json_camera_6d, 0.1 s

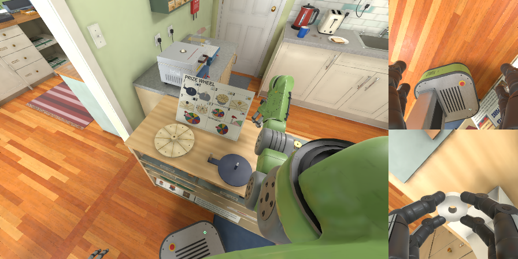R 371 -38 838, -1 61 79, -91 33 -27, 19, tips 20 -18 145, 18 18 145, -18 17 145, -18 -19 146. L -438 645 671, -1 61 80, -4 -80 61, 126, tips 18 74 147, 18 -74 147, -18 -74 147, -18 74 147. Base. Head -20 52. Camera 1611, 1 -61 -79
{"right": {"position": [0.371, -0.038, 0.838], "rotation": [0.422, 0.723, -0.547, -0.906, 0.328, -0.266], "gripper": 0.019, "thumb": [0.020, -0.018, 0.145], "index": [0.018, 0.018, 0.145], "middle": [-0.018, 0.017, 0.145], "ring": [-0.018, -0.019, 0.146]}, "left": {"position": [-0.438, 0.645, 0.671], "rotation": [-0.999, 0.023, -0.034, -0.039, -0.795, 0.605], "gripper": 0.126, "thumb": [0.018, 0.074, 0.147], "index": [0.018, -0.074, 0.147], "middle": [-0.018, -0.074, 0.147], "ring": [-0.018, 0.074, 0.147]}, "base": [0.000, 0.000, 0.000], "head": [-0.348, 0.910]}

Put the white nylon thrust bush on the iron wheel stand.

{"right": {"position": [0.370, -0.039, 0.839], "rotation": [0.422, 0.722, -0.548, -0.906, 0.329, -0.266], "gripper": 0.005, "thumb": [0.019, -0.006, 0.140], "index": [0.018, -0.001, 0.137], "middle": [-0.018, -0.002, 0.137], "ring": [-0.018, 0.003, 0.137]}, "left": {"position": [-0.439, 0.645, 0.672], "rotation": [-0.999, 0.022, -0.034, -0.038, -0.794, 0.607], "gripper": 0.126, "thumb": [0.018, 0.074, 0.147], "index": [0.018, -0.074, 0.147], "middle": [-0.018, -0.074, 0.147], "ring": [-0.018, 0.074, 0.147]}, "base": [0.001, 0.003, 0.003], "head": [-0.348, 0.910]}
